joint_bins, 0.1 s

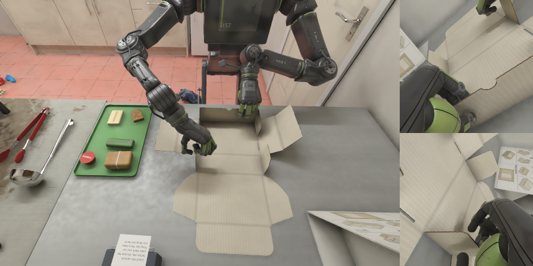R joints 65 39 -68 76 91 -51 -69, 610 -160 50, 42 -2 -91, 7 100 1, 19, tips 17 23 106, 17 71 108, 6 43 74, -10 40 66, -21 40 59. L joints 54 21 -79 123 14 -102 82, 414 10 47, 13 -1 -99, -99 1 -13, 0, tips 14 -39 123, 24 -49 124, 4 -50 124, -10 -43 56, -22 -42 51. Torso joints 378. Base. Camera 952 -154 588, -63 0 -77, -1 100 1

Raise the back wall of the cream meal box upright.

128 128 128 128 128 128 128 53 128 128 128 128 128 128 128 128 128 128 128 128 128 128 128 128 128 128 128 128 128 128 0 128 128 128 128 128 128 128 128 128 128 128 128 128 128 128 128 128 128 128
